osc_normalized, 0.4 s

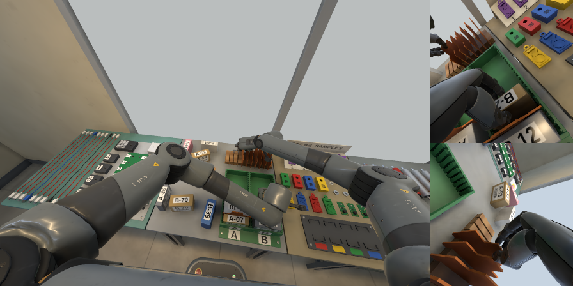R 689 -113 111, 50 -3 -87, 6 100 -1, 12, tips 17 33 124, 25 61 125, 6 61 124, -13 40 67. L 379 -201 74, -29 1 -96, -95 7 29, 25, tips 17 -25 124, 25 -67 125, 6 -67 124, -14 -43 56. Base. Camera 130 7 742, 68 6 -73, 9 -100 0

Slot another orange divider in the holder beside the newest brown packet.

[0.002, -0.020, -0.008, 0.000, 0.000, 0.000, 1.00, 0.000, 0.040, 0.001, -0.009, -0.043, -0.005, 0.000, -0.042, 0.001, 0.000, 0.000, 0.000, 0.000, -0.001, -0.004, 0.000, 0.000, 0.000, 0.39, -0.008, 0.078, 0.015, 0.000, -0.044, 0.007, 0.000, -0.038, 0.007, 0.000, 0.000, 0.000, 0.000, 0.000, 0.000]
